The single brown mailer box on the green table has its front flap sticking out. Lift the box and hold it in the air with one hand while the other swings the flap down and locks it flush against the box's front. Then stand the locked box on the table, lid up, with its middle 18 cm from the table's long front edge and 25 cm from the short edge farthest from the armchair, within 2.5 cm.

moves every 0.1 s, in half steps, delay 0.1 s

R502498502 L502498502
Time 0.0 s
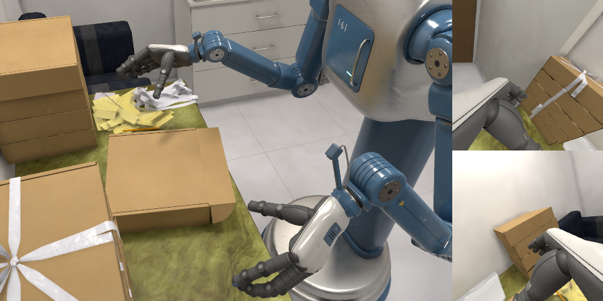C542 R435685534442550435421487560137t521485675i530648677m506649678r482650673l460647646e583717595 L517669368418551526518480596136t521515675i530352677m506351678r482350673l460353646e654710400

R502494502 L502494502
R502486502e498488498 L502484502e498488500
R502472500e498472498 L502472500e498472500
R502458500e498458498 L502458500e500458500
R502448502e494454499 L504448502e494454496
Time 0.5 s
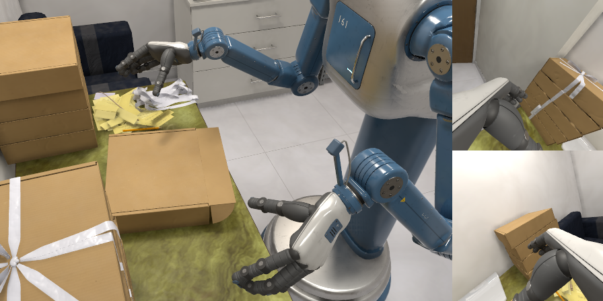C542 R435680534442550435421487560137t521485675i530648677m506649678r482650673l460647646e583712594 L517665368418551526518480596136t521515675i530352677m506351678r482350673l460353646e654705400

R502440502e490454499 L502440502e491452491
R502446502e492454499 L502444502e493454493
R502452500e496456500 L500452500e496454498
R502454500e498456500 L502454502e498456500
R502452502e496456498 L502452502e498456500
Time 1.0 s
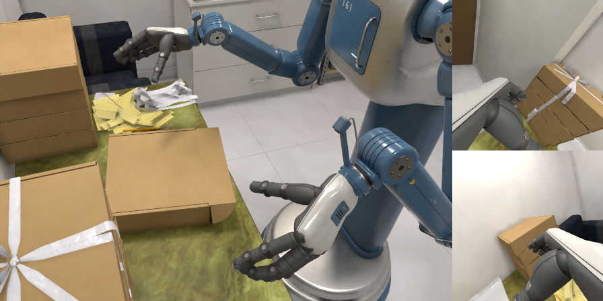C542 R435667534442550436421487560137t521485675i530648677m506649678r482650673l460647646e582701595 L517652368418551526518480596136t521515675i530352677m506351678r482350673l460353646e653693399

R502452502e496456498 L502452502e496456500
R502454502e498456498 L502452500e496456500
R502454500e498456500 L502454500e498456500
R502454502e496456500 L502452502e498454498
R502454502e498456500 L502456502e500456500
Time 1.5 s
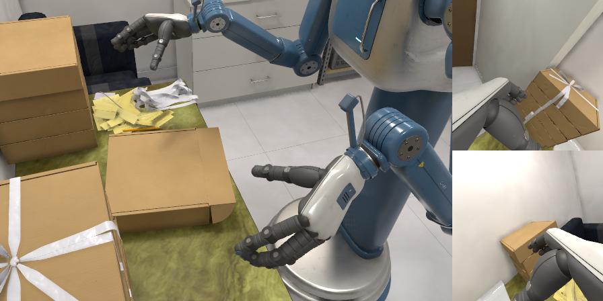C542 R435656534442550436421487560137t521485675i530648677m506649678r482650673l460647646e582690595 L517641368418551526518480596136t521515675i530352677m506351678r482350673l460353646e653682399

R502454502e498456498 L502454502e498456500
R502456502e498456498 L502456502e498456502
R502458502e500456498 L502456502e500456502
R502466502e504456498 L502466502e505458508
R502478500e504470498 L502478500e505470506
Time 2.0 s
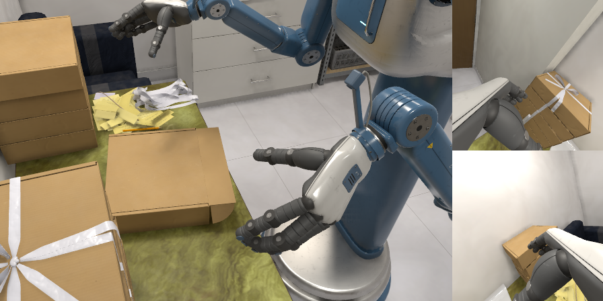C542 R435646534442550436421487560137t521485675i530648677m506649678r482650673l460647646e583679595 L517630368418551526518480596136t521515675i530352677m506351678r482350673l460353646e653671400

hold
hold
hold
hold
hold
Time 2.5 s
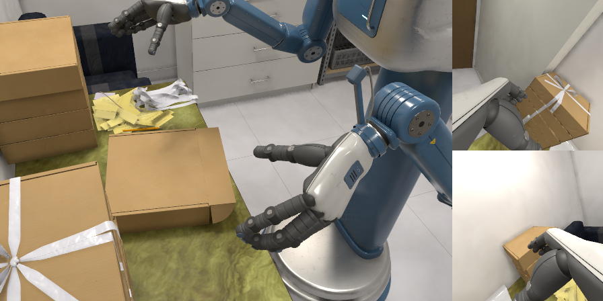C542 R435645534442550436421487560137t521485675i530648677m506649678r482650673l460647646e583677594 L517630368418551526518480596136t521515675i530352677m506351678r482350673l460353646e654670400

R510502503498500498500t500501500i500499500m500499500r500499500l500499501 L501504510t500499500i500501500m500501500r500502500l500501501
R518510506497500494500t500504501i500496501m500495500r500495500l500497502 L498516518t500496501i500504501m500505500r500505500l500503502
R534526507493502485500t500504501i500495501 L493536534502502498500t500492501i500507501m500508500r500508500l500506503
R545538508492502477500t500506501i500494501m500495500r500495500l500498501 L490554545502502496500t500490501i500509501m500510500r500510500l500507504
R560548507490502473500t500503501i500498500m500500501r500496500l500497502 L485570559504502494500t500490500i500510500m500511500r500510500l500507504
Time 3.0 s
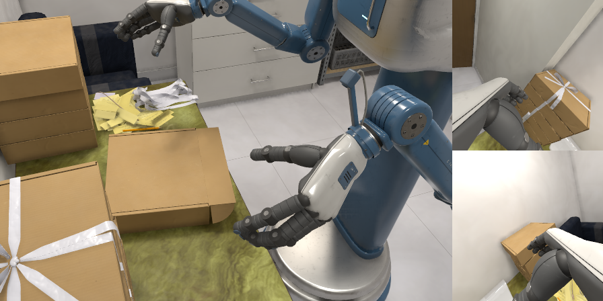C542 R441650535446552434421496562133t521489676i530642678m506644678r482644673l460643648e588677594 L516636373419552527519478596127t522507677i530360678m506359678r482359673l461361650e655672406

R563554509489502469500t500511502i500496501m500498500e537498509 L482578565505502492500t500490500i500510500m500511500r500510500l500506503e509516555
R569562512487502467500t500501500i500499500r500499500e541496512 L480584571505502492500t500490500i500510500m500511500r500510500l501508503e511514557
R571562512487502465500t500502500i500498500m500500499r500499500e539494513 L482586571505504492500t500489500i500510500m500510500r500511500l501509503
R571562510487500465500t500512502i500492501m500497500 L484588571507504493500t500489500i500511500m500511500r500511500l500508502
R570558508487500467500t500499500i500501500m500499500 L486582567507504493500t500489500i500511500m500511500r500511500l500508501
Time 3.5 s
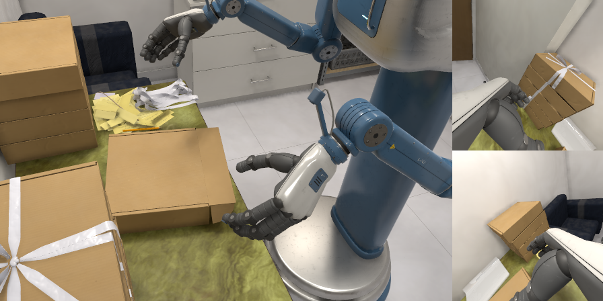C542 R458665537460558429426525562122t522497678i530638679m506643678r482641673l460641649e600676596 L511658390423556532520473594093t522491677i530377678m506376678r482376673l461373655e659675421

R567560510489500467500t500508501i500497501m500496501e529486535 L490584569507504491500t500489500i500511500m500511500r500511500l500509500
R569562510489502465500t500491498i500505499m500499500e523480558 L496584572509506487500t500490500i500510500m500510500r500510500l500510500e507504535
R567562512489500465500e522480552 L502582574511506483500t500497500i500504500m500505500r500505500l500505500e509500509
R565562510489500467500e528486526 L508578571512508481500t500498500i500503500m500503500r500503500l500504500e511494483
R564562507489500467500t500497499e529490513 L512580571512508481500t500502500m500501500e509496487
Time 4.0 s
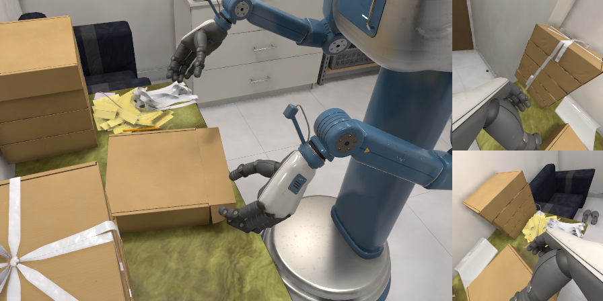C542 R475681539475559423438551559126t521493677i530640678m506640678r482641673l460641649e609673603 L510679409432561540520464591070t522480677i530389678m506389678r482388673l461385655e661676428

R568562508489502467500 L514584571514510479500t500492499i500506499m500503499e502500502
R565560510489500467500 L514584573514510479500t500499500i500501500m500501500r500501500e495504516
R561558509489500469500 L512578569514510479500t500497500i500501500m500501500e491506517
R555556509490500471500 L511570565512508481500t499501500i500498500m500499500e490504501
R549548508492500475500 L507560557511506485500e489502489
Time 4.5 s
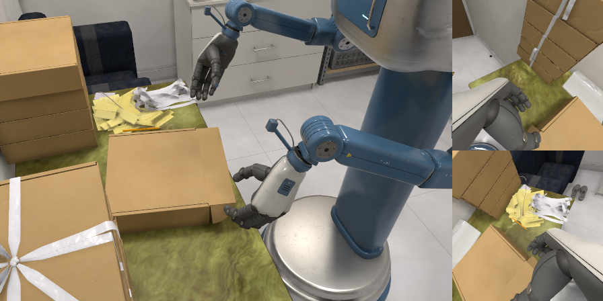C542 R492696540489555417455572554127t521492676i530641678m506640678r482641673l460641649e618670605 L513700427446566552519450584064t522476676i530392678m506391678r482390673l461387655e661676431

R538534505496500482500 L507544539507506489500
R526520502497500488500 L506528523505504492500
hold
L504502502
hold
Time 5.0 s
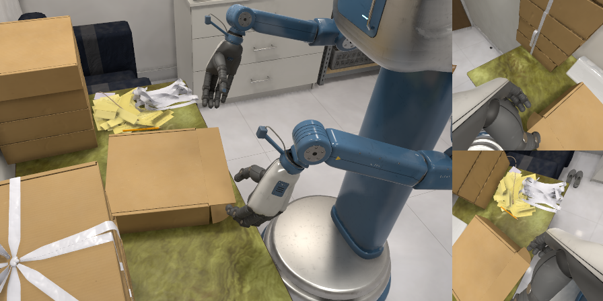C542 R497702541494554416463577552127t521492676i530641678m506640678r482641673l460641649e620670605 L514707433451567555518446582065t521476676i530391678m506390677r482390673l461387655e660676430

hold
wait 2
R504496498 L502496498
hold
hold
R502498500 L504498500
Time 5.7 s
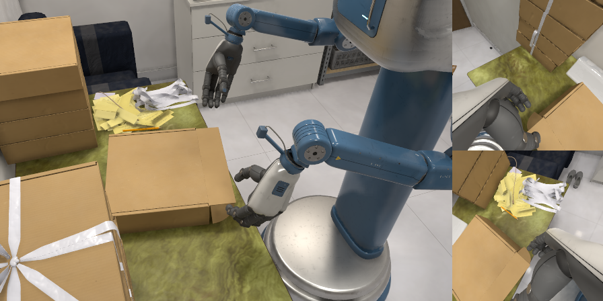C542 R497701541494554416463577552127t521492676i530641678m506640678r482641673l460641649e620670605 L514707433451567555518446582065t521476676i530391678m506390677r482390673l461387655e660676430

hold
hold
R500516496 L497516506
R499536492 L493536511
R497556486e502498498 L490560519e498500500
R497566484e494492524 L490570521e497498486
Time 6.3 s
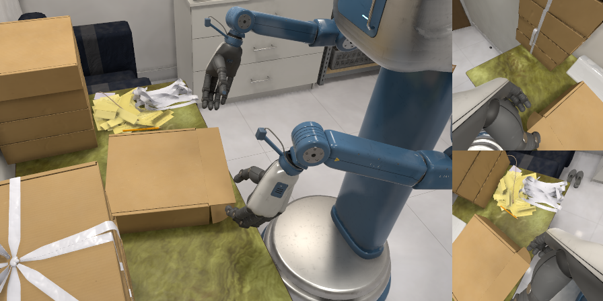C542 R497705540495554416463577552127t521492676i530641678m506640678r482641673l460641649e620670604 L514711434451567555518446582065t521477676i530391678m506390677r482390673l461387655e660677431

R497572484e494492522 L490576523500500498500e494498477
R500568482e496500502 L490570525e490502495
R502548476e500508480 L492550527
R505528468 L493530532
R507510460 L495512538e490502505
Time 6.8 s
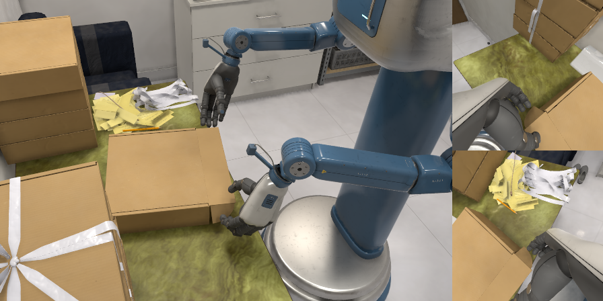C542 R496722535495553416463577551127t521492676i530641678m506640678r482641673l460641649e619670605 L510728441452567556518445582065t521477676i530391678m506390677r482390673l461387655e659677431

R508502455e491504493 L494504544e487500487
R508500456e481500514 L495504540e489500489
R505502464e483500515 L497506534
R504502476 L498506526
R505502484 L501504516
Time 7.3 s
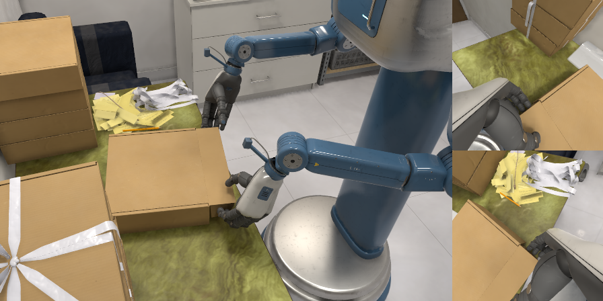C542 R497723525494554416463577552127t521492676i530641678m506640678r482641673l460641649e617671604 L509730450451568555518446582065t521477676i530390678m506390677r482390673l461387655e656677431

R505500492 L501502508
hold
Ri500499500
hold
hold
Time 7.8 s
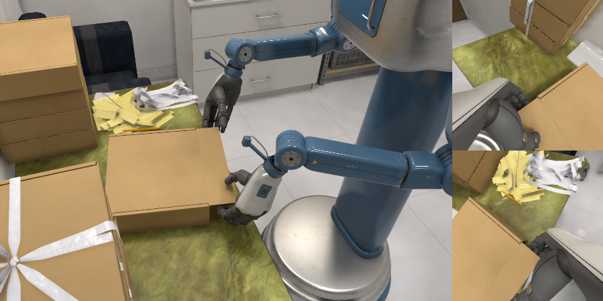C542 R498724524494554416463577552127t521492676i530641678m506640678r482641673l460641649e617671604 L508731452451568555518446582065t521477676i530390678m506390677r482390673l461387655e656677432

Ri500499500
L502500500
L502502500i500502501
L502506500
L502508500
L502508500
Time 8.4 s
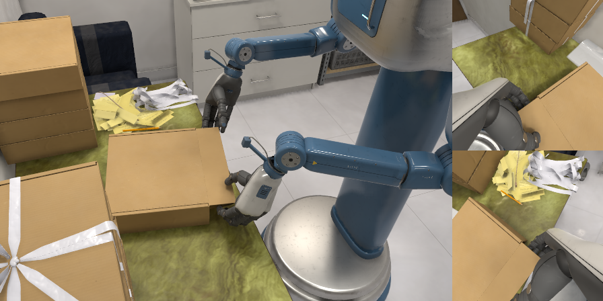C542 R498724524494554416463577552127t521492676i530641678m506640678r482641673l460641649e617671604 L508732452452568556518446582065t521476676i530391679m506390677r482390673l461387655e656677432

L502508500
Ri500498500 L502506500i501501499
L502506500
L502506500i500500499
Ri500499501 L502508500
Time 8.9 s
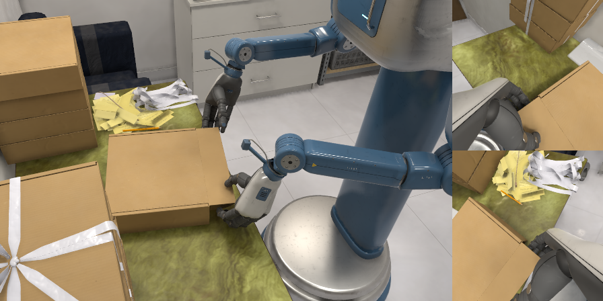C542 R498724524494554416463577552127t521492676i530640677m506640678r482641673l460641649e617671604 L508734452452568556518445582065t521477676i530391678m506390677r482390673l461387655e656677433

L502508500t500500501
L502508500
L502508500
Ri500497501 L502508500i500499500
L502508500
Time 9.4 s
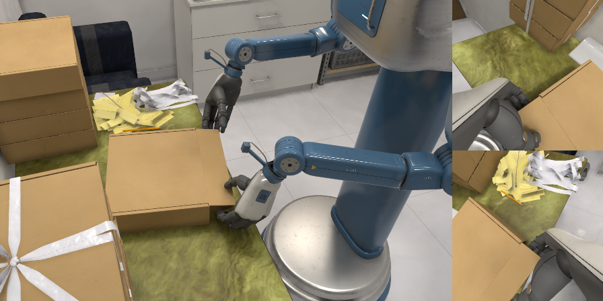C542 R498724524494554416463577552128t521492676i530642678m506640678r482641673l460641649e617671604 L508737452452567556518445582065t521477677i530391678m506390677r482390673l461387655e656677433

Ri500496501 L502508500
R502498500 L502498500
Lt500499499
Ri500496500
Ri500496500
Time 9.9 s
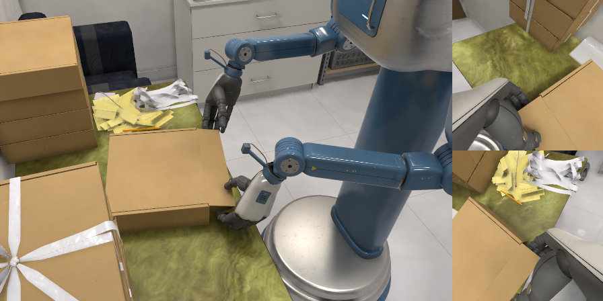C542 R498724524494554416463577552127t521492676i530640678m506640678r482641673l460641649e617671604 L508737452452567556518445582065t522477676i530390678m506390677r482390673l461387655e656678433

Lt499500500
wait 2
L502492500t499499500e501500492
Ri500498501 L504482500e500498480
R504496498i500499501 L504478500e500498478
R504496500 L504480498i500501500
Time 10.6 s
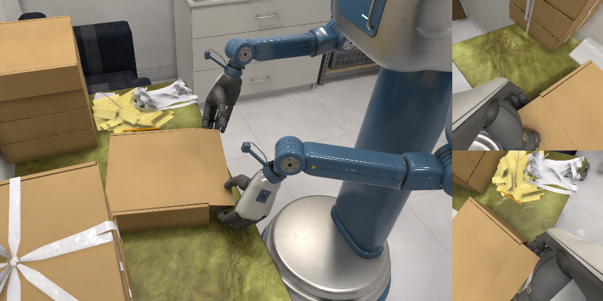C542 R498724524494554416463577552126t521492676i530639678m506640678r482641673l460641649e617671604 L509735452451568555518446582065t521476676i530390678m506390677r482390673l461387655e656677430

R495494530 L503484468
R482490569 L502484428
R480490573i500501499 L502488424e503488444
R489494539 L502494458
L503498492t500501500
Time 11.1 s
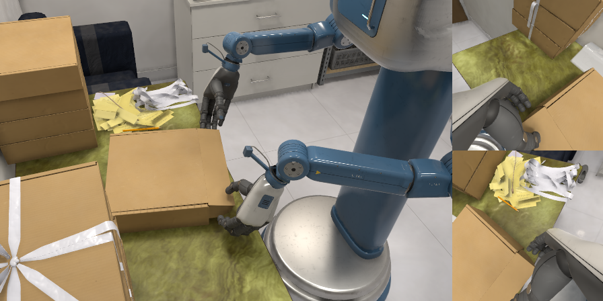C542 R495722534494554416463577552126t521492676i530639678m506640678r482641673l460641649e616668610 L509732441452568556518445582065t521476676i530390678m506390677r482390673l461387655e657675422

R502498498i500501500
hold
hold
R486498497 L484498499
R466498493 L462496495
